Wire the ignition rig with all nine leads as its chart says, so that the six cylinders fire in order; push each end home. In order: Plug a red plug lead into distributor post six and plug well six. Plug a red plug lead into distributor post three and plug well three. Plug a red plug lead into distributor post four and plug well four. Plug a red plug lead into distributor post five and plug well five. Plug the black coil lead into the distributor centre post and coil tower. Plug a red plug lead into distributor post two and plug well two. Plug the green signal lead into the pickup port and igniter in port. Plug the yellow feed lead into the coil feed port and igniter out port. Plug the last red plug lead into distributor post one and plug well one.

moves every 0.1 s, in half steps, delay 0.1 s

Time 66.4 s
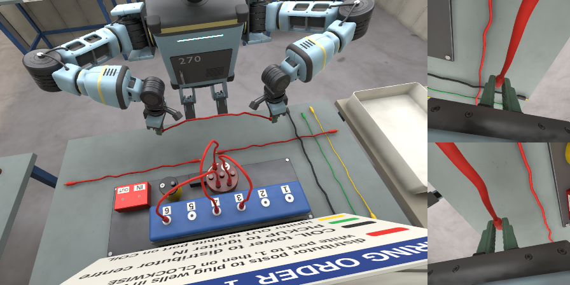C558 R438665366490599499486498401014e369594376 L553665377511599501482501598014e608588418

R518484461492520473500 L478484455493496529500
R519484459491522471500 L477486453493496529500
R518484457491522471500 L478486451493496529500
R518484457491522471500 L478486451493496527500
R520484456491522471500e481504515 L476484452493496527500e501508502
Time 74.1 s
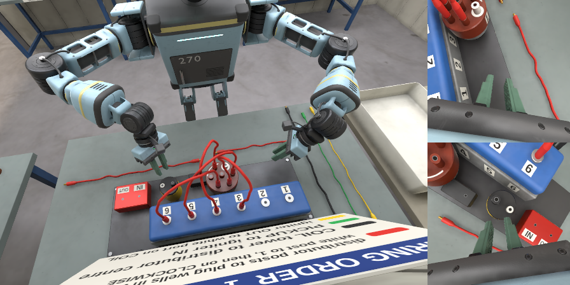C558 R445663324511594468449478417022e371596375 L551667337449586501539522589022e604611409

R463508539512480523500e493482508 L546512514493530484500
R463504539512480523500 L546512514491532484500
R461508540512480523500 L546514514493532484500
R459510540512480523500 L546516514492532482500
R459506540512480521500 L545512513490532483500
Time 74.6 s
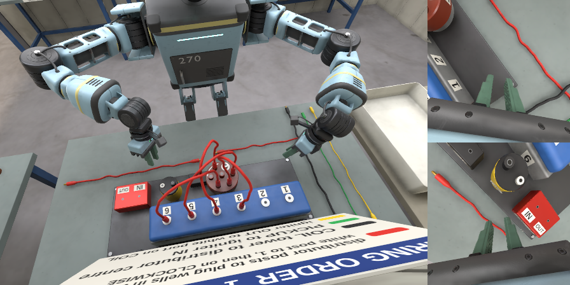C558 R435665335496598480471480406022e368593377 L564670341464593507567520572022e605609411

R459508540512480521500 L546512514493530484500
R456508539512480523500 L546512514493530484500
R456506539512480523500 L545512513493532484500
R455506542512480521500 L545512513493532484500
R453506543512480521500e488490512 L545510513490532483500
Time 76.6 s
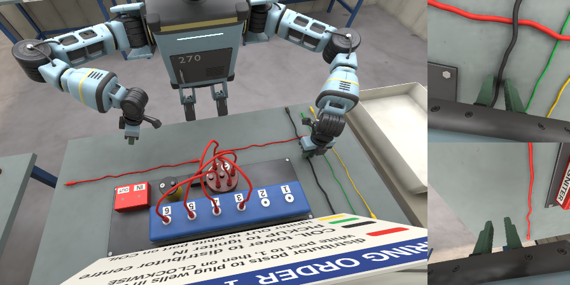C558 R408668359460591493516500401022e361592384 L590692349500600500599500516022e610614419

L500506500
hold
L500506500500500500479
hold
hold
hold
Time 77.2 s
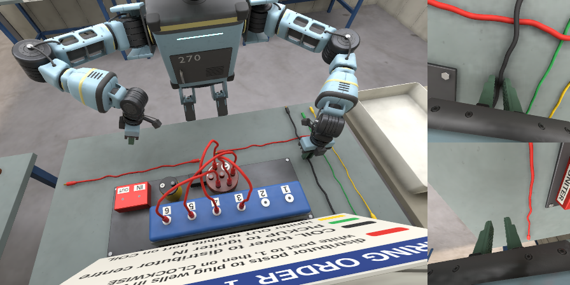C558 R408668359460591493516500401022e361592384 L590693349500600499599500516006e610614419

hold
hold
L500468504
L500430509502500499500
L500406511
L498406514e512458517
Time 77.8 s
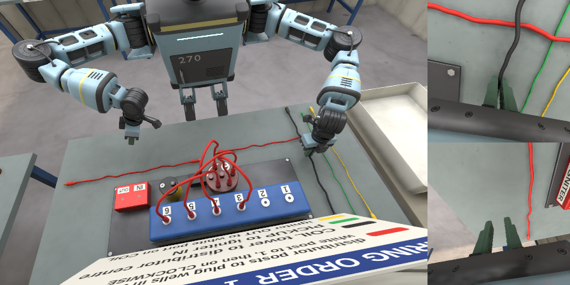C558 R409668359460591493516500401022e361592384 L590683350500600500599500516006e613609422

L497404519
L496402521
L495398528502498499500
L493396534502494499500
L491400539501486502500
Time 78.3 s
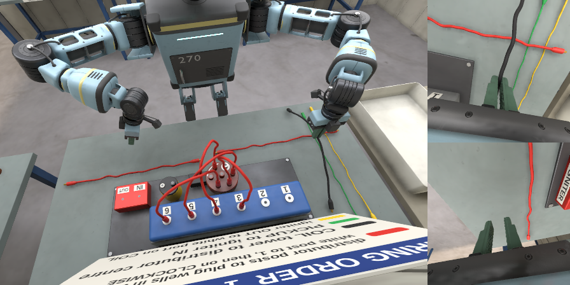C558 R408668359460591493516500401022e361592384 L589655356501600500599499517006e616599428

L487406539501480502500e508464527
L477416537500474500500
L463428534502468499500
L450446529502466499500
L438458523500464500500
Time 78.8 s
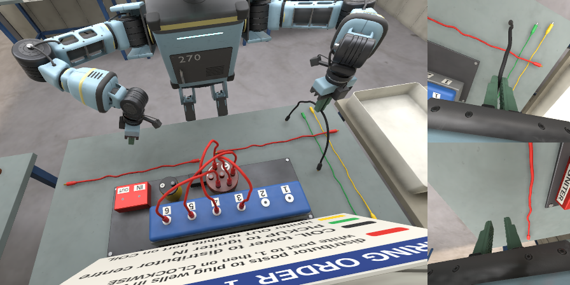C558 R408668359460591493516500401022e361591384 L582632366500600500592500540006e617591432

L429474519500462500500
L423488515501462502500
L420496512501462502500e482480469
L421500509500462500500
L421500509500462500500
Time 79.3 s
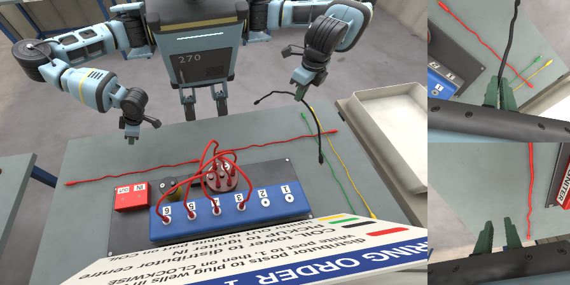C558 R409668359460591493516500401022e361592384 L562628371500600501572499569006e612586425

L418498508498462501500
L419500510498462501500
L419500510499462503500e464476459
L419498510501462502500e460474459
L421498509500462500500e454472461
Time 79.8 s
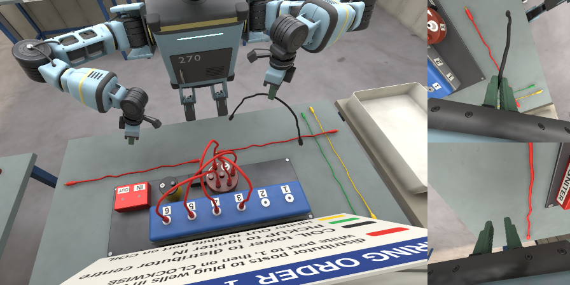C558 R408668359460591493516500401022e361591384 L540627374500600500543500590006e603580413

L419502510500462500500
L419500510500462500500
L421498509499462503500
L425504509499462503500
L440524507498464501500e454488470
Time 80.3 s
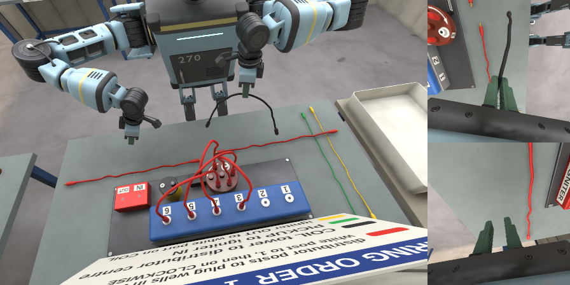C558 R408668359460591493516500401022e361591384 L518627377500600500508500600006e588574402

L457548506500468500500e467500475
L477574504501474502500e484522479
L494592501501480502500e495534480
L500598500500488500500
L500592500
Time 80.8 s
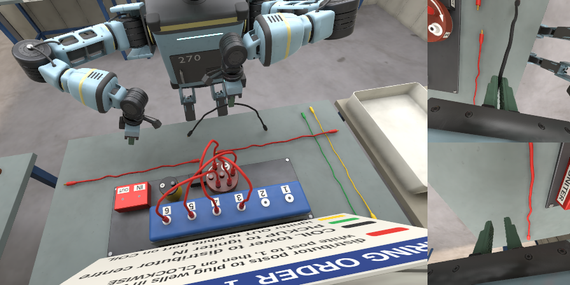C558 R408668359460591493516500401022e360592384 L510646378500600501483499599006e583580396

L500592500
L500596500
L500594500
L500592500e490548487
L499588498498500501500e491546489
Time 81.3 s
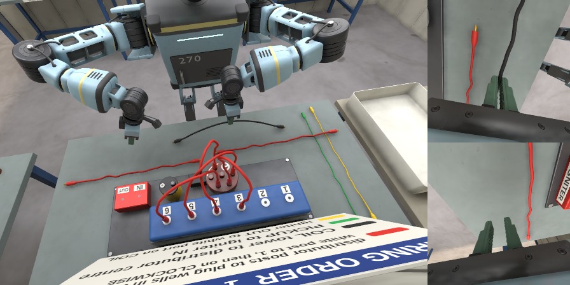C558 R408668359460591493516500401022e361592384 L510672378500600501482499598006e581595391

L499584498e491546491
L501578502
L500558500
L500534500
hold
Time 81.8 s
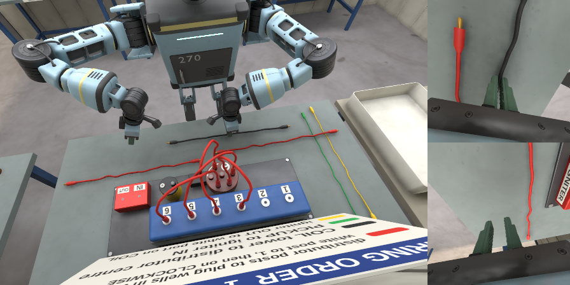C558 R409668359460591493516500401022e361592384 L510692378500600500482500598006e579605390

hold
hold
hold
L500500500500500500512
hold
hold
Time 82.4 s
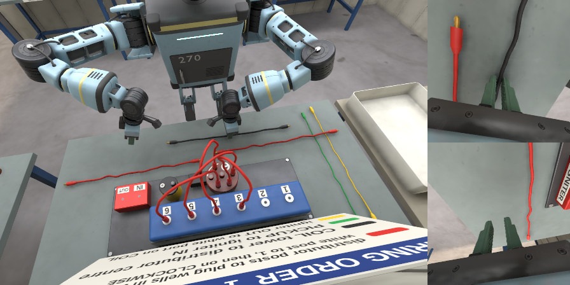C558 R408668359460591493516500401022e361592384 L510692378500600500482500598018e579605390

hold
L503496501500500500505
R505502502 L519474503502500495500
R512502503500502500500 L538452507503500488500
R525504506 L562452512503500483500
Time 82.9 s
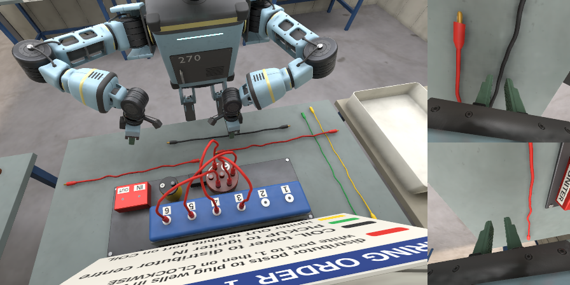C558 R410668359460591494516500401022e362592383 L514686378504600501482500598023e581601391

R535508510 L584464517504500479500e536458526
R548512514500502500500 L600476518505498478500e545464532
R556516517 L608482520505498478500e550472539
R561518519501502502500 L612490520504500479500e553482544
R566516521500502500500 L610488516503500481500e553482551
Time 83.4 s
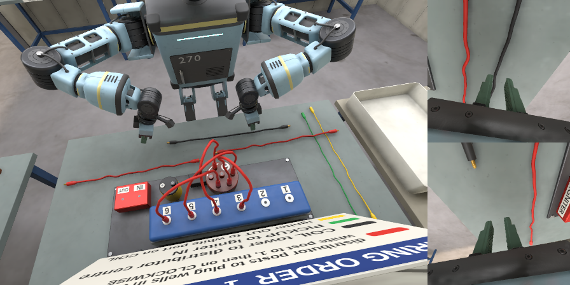C558 R423672363459591494514500401022e374592373 L541680383523597504482500598023e594592401

R568522524 L609492519505500482500e552488553
R571522525502502499500 L609492519503500483500e556502561
R573522526 L609492519503500481500e558516566
R570520523500502500500 L602490518503498483500e551520565
R544512515 L561492510502498490500e530512542
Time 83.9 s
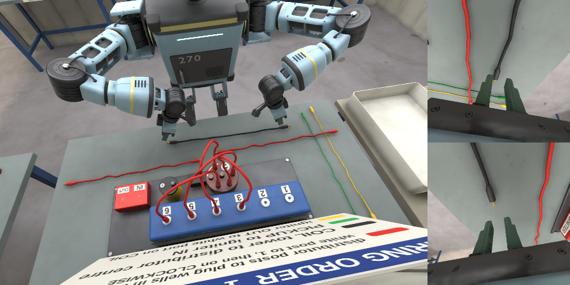C558 R442677370459591495512501401022e394597364 L570677388538592508481500598023e610594418

L519498503500500496500
hold
R496502500 L497502499
hold
hold
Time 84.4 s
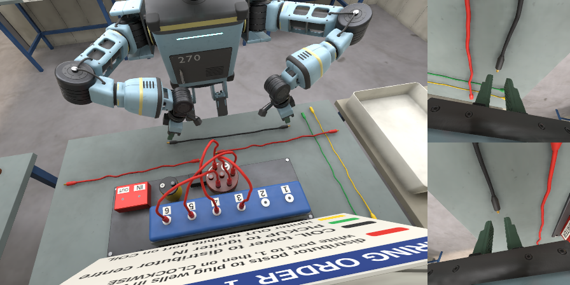C558 R444678370459591495512500401022e396597364 L573677388540591508481500598023e611594420

hold
R500498500 L500500500
hold
L502500499
hold
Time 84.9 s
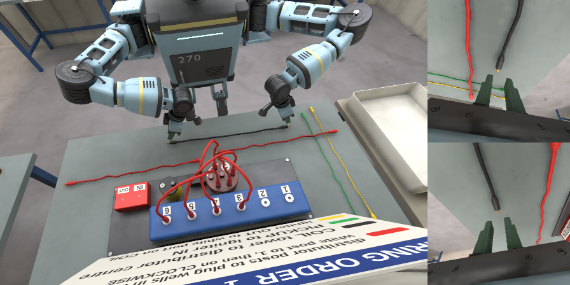C558 R444678370459591495512500401022e396597364 L573677388540591508481500598023e611594420

hold
R500514500498500514500 L500512500502502486500
R500528500496500526500 L502526499505502472500
R500534500495500533500 L504534498505502467500
R500532500495500533500 L503530497506502469500
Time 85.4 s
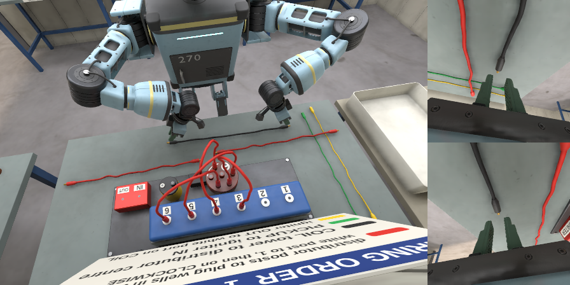C558 R444683370445583493512500401022e407601362 L573682388554583509482500598023e604597410

R501530502495500528500 L503528501507502471500
R501528502496500526500 L503526501504502474500
R500524500498500516500 L502524499502502484500
R500520500499500507500 L500520500501500493500
R498520501 L500518500
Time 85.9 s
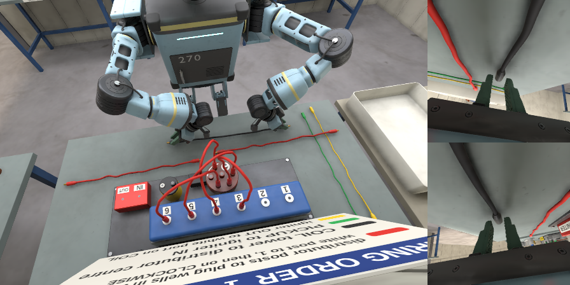C558 R444690371430571491512500401022e419608361 L574689388570571511484500599023e594603400

R500518500 L500518500
R502510499 L500512500
hold
hold
R500506500501500497478 L500504500500500500477
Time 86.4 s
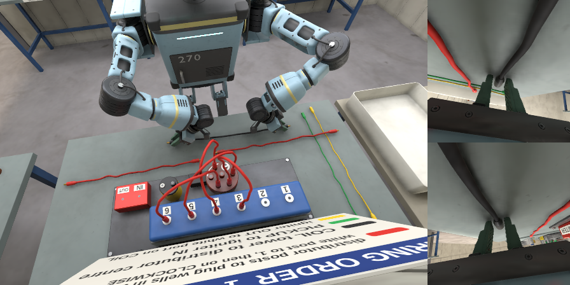C558 R444692371429570491512500401022e420609361 L574691388570571511484500599023e594605400

hold
hold
hold
hold
hold
R506474495498500486500 L495472494498500514500
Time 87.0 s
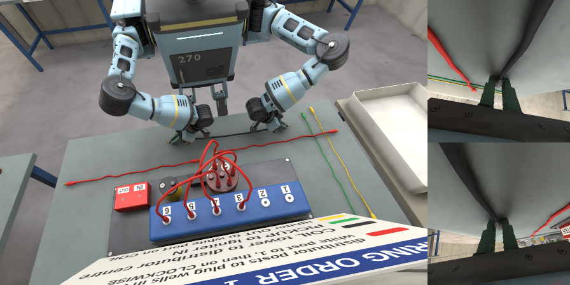C558 R444692371430570492512501401014e420610361 L574691389570570512483500599014e593605399

R511442495501500473500 L488440492494500527500
R512430497503500468500 L484430494492498532500e547440551
R508442499503500468500 L481444497493494534500e543456553
R506452493504502465500 L481452491493492534500
R504458489503502463500 L482458488491490535500
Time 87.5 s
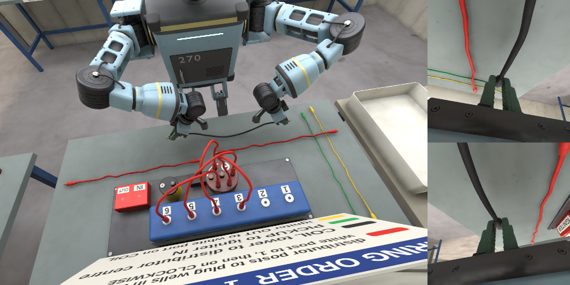C558 R446678370450586493512499401014e402597362 L570677387549586509481501598014e606593413

R502462490503502463500 L482462488491490535500
R503460492506502464500e424478525 L479460487491490535500
R503462488504502465500 L476464485491488535500
R501468482504502465500 L470468478489486534500
R497478475505504467500 L463476471487484530500
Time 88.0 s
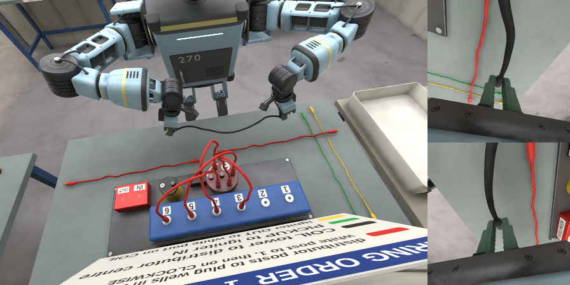C558 R447667367482598497509499400014e380593370 L564666383518598505470501595014e614592425

R494484468503504468500 L456482465486482528500
R494486463501504469500 L451488459486482528500
R494486461501504469500 L448490458486480528500e497500493
R492488462501504469500 L448488458486480528500e497500493
R492488462501506469500 L449486455484478529500e498502495
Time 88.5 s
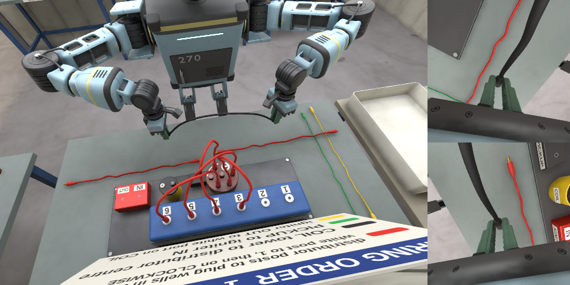C558 R446663358512599500505499400014e364597380 L551662373491599493453502588014e614593425

R494486461501506469500 L449488455484478527500e496506491
R494486461501504469500 L446488454483478525500
R496488462501506469500 L443486451484478523500
R500488461499508468500 L441484447482476519500
R501490458499508470500 L436486445481472517500
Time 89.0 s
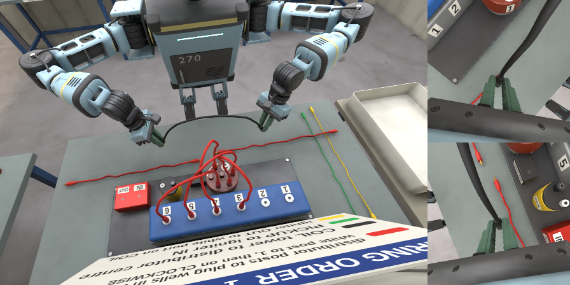C558 R444659347540591499499499400014e355602388 L536658360472592474435502576014e610594419

R502488455498508472500 L431484443479472516500
R505484447497506475500e497508503 L427482441480472513500e458498446
R506484445498506477500e505506496 L424482438481470515500e449500440
R508482439499506478500e512508488 L423480436481470515500e444506439
R506484436500506480500e516512482 L422480439481470515500e437514438
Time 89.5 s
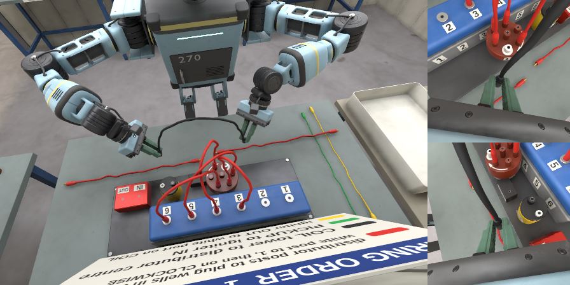C558 R445655333561579495492499400014e355605388 L516653343470581450416503555014e598595404

R506478430499504483500 L418472440480470513500e428512438
R504482435498504486500 L423474447482472513500e426516443
R502486460498504490500 L451480465486484508500e455508468
R501496487 L484494490495494504500
R503498501500500500500
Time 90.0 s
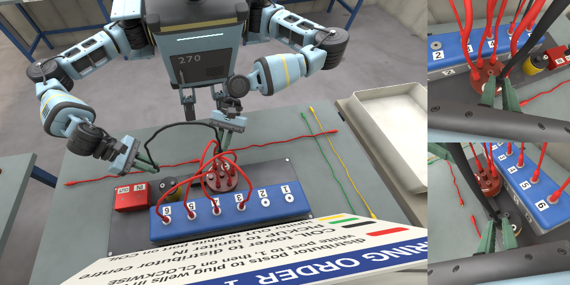C558 R446651318571570492488500401014e359607384 L499648330475570433407500536014e584598393

hold
hold
hold
R498502501 L500502500
R498504501 L499502498
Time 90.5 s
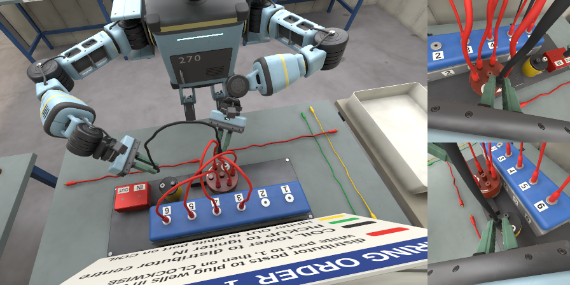C558 R446651318571570492489500401014e359607384 L499648331475570433406500535014e584598393

hold
L498500501
hold
hold
hold
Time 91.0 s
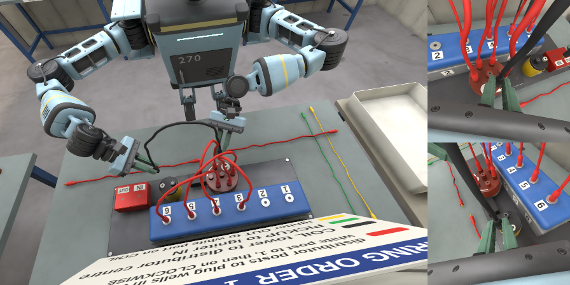C558 R446652319571570492489500401014e359607384 L499648331475570433406500535014e584598393

R518506486500498496500 L508508479496502500500
R534514474499498494500 L513518457492502501500
R543522474 L509526452
R541522484499500498500 L501526458
R527524492 L497526473498500501500
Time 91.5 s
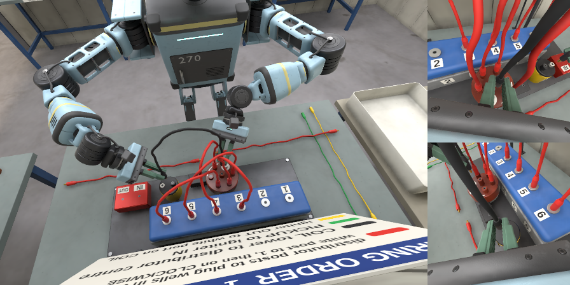C558 R454656314573568493490500401014e366611378 L500653321474568431407500536014e583602392

R512524497 L497526488e491512495
R504516498 L498516496
hold
L501502502
hold
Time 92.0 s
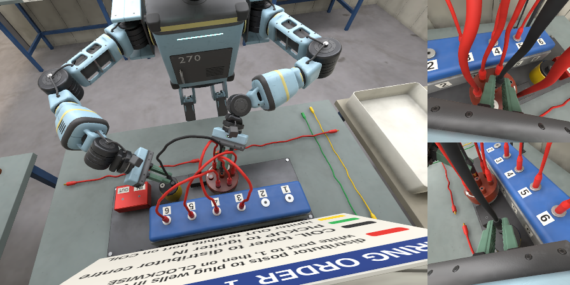C558 R456659313573568492490500401014e367612377 L500656320473567431407500536014e582604391

hold
hold
L500498500
R500498500
hold
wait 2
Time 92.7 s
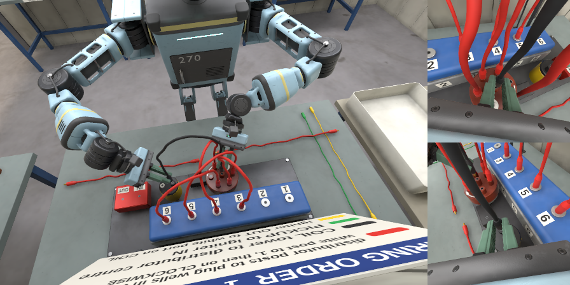C558 R456659313573568492490500401014e367612377 L500656320473567431407500536014e582604391

R500506500 L500504500
R501512502 L500510500
R501516502 L500516500
R500520500501500502500 L498520501502500499500
R500526500 L497524499
R502528499501500502500 L499526498504500498500
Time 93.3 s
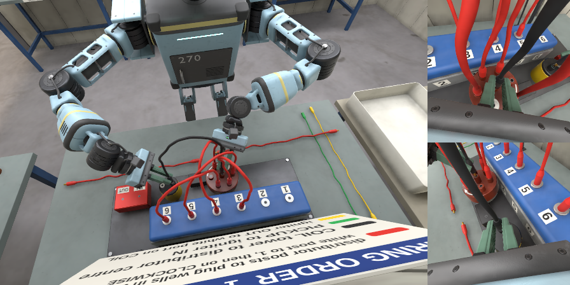C558 R456663313573568492490500401014e368614377 L500660320474567431407501536014e581607391

R500534500500500504500 L498534501
R500536500501500506500 L498538501504500500500
R500536500 L497536499506500499500
hold
R500528500 L498528501
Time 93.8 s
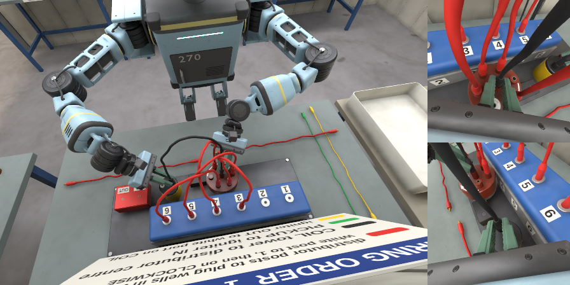C558 R456666314572569491489499401014e368615377 L500663320474567430407501536014e581609391

hold
R500526500 L498526501
R500514500503500501500 L498514501504502500500
R497502499504500498500 L498502501501502502500e503492501
R498498501502498499500 L498498501e500490500
L498496501
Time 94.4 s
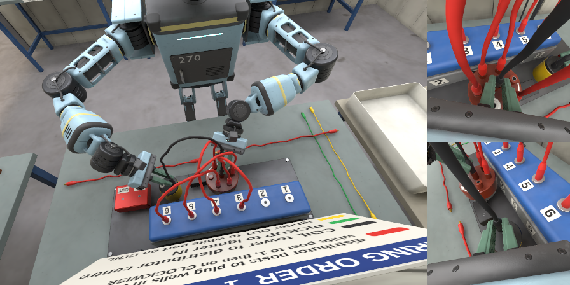C558 R456666313573568492489500401014e368615377 L500663320473567430407500536014e581608391

R498496501500500500500 L498496501500500500500
hold
hold
R498500501 L500500500500500500500
hold
hold
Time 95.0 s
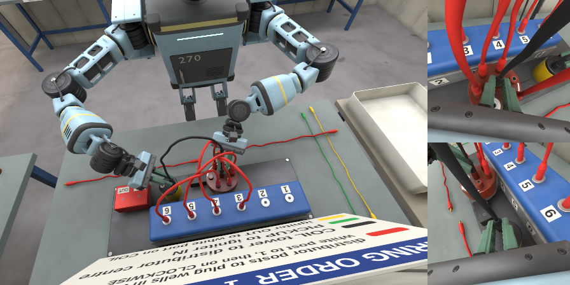C558 R456666313573568492490500401014e368615377 L500663319474567431407500536014e581608391

hold
R498500501500500500510 L499500503500500500510
R498500501500500500508 L498500501500500500508
hold
R501502502 L503502501
R492498501 L507500510
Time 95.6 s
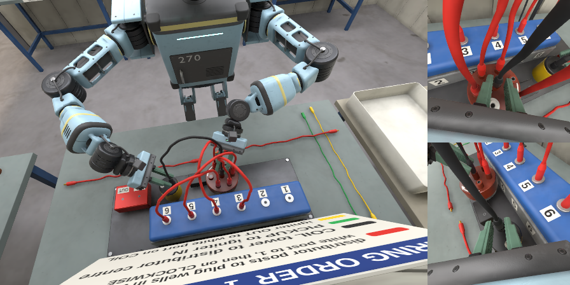C558 R456665314573568492490500401022e368615377 L500662320474567431407500536022e581608391

R469490505499500503500 L517490532501502497500
R455486512499498507500 L527484551506508493500
R462492517501498513500 L535488554511512486500
R474502520501496517500 L541498547516516482500
R481508522498496521500 L545506541519518478500e524454520
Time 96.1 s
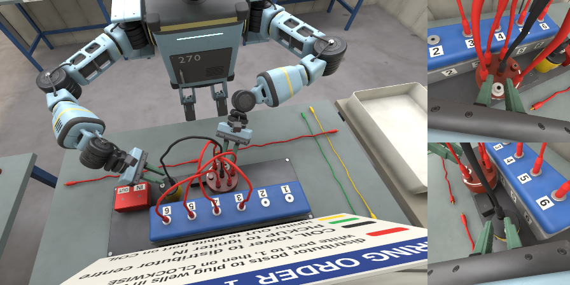C558 R448663316568573493491499400022e363612381 L506659330474573437410505542022e590602396

R486512524500496524500 L547508540521520478500
R490512526501496526500 L548508540520520476500
R494512527499494527500 L553510540520520476500
R497514528499494527500 L553514540522522475500
R498514529500494529500 L555516539522522475500
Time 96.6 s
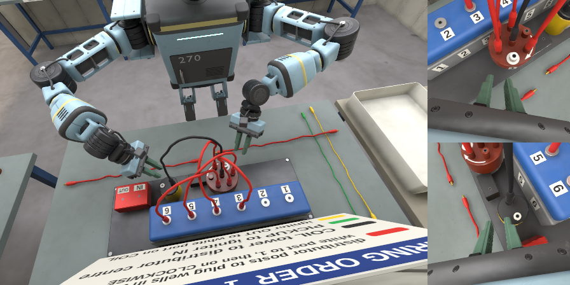C558 R444666323550587495496497400022e363607380 L520662341482588455422514560022e595593402

R499514531500494529500 L557516538520520476500e514478518
R501514532500494529500 L561516538520520476500
R506512532499496531500 L564518539522520475500
R508512532499494531500e532476479 L566520539522520475500
R509514531499494531500e538476477 L569518537520522476500
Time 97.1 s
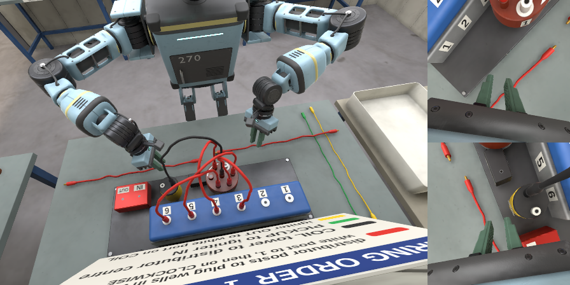C558 R445670332524597496502495400022e369601375 L536666352496597476439517578022e599589406

R510514533499494531500 L571518536521522478500
R513516534500494533500 L574520537521520478500
R515514533500494533500 L576518538520520476500
R517514532500494533500 L579520539519520474500e514496518
R518514531500494533500 L583520537520520476500e512494517
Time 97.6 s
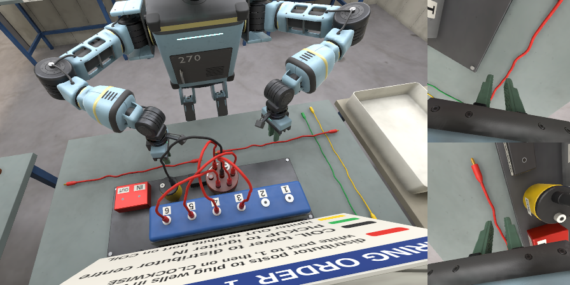C558 R448673341494600496510496401022e383597368 L557671362515599493460513591022e604589412

R523514531500494533500 L587518538520520476500e519508522
R525514531498494534500 L592514538520520476500e526526528
R526514532498494534500 L592516540520520476500e527528532
R521512528500494529500 L578514533517518479500e524530529
L540506515510510489500
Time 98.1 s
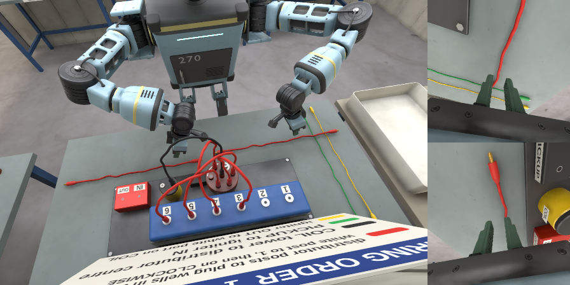C558 R455677349463593493517499401022e405596362 L581676373537593506480502598022e611594420

R500504504500500504500 L509504505
L497498497499500498500
hold
L500500500
hold
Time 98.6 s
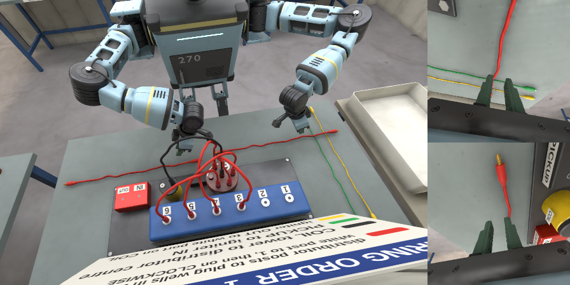C558 R455677350460591492517499401022e406597362 L584677374540591507483500599022e611595420

hold
B500502500
L500500500 B500507500
B500514500
B500520500
